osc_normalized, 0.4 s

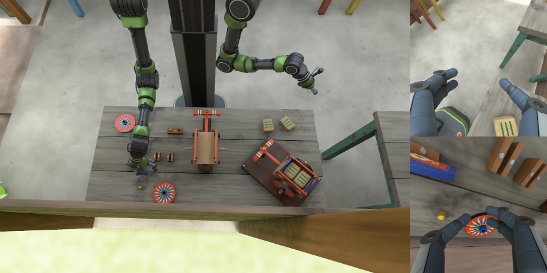R 630 -212 78, 20 29 -94, -47 86 17, 27, tips 0 -23 145, 12 21 146, -12 21 146. L 172 624 234, -35 55 -76, 90 41 -12, 73, tips 0 46 145, 12 -45 146, -12 -44 146. Base. Camera 882 109 1302, -35 -3 -94, -3 100 -2

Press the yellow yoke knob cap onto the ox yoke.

[0.309, -0.296, -0.097, 0.006, 0.024, -0.263, 0.58, 0.000, 0.000, 0.000, 0.000, 0.000, 0.000, 0.000, 0.000, 0.000, 0.000, 0.000, 0.000, 0.000, 0.000, 0.000, -0.17, 0.000, 0.000, 0.000, 0.000, 0.000, 0.000, 0.000, 0.000, 0.000, 0.000, 0.000, 0.000]
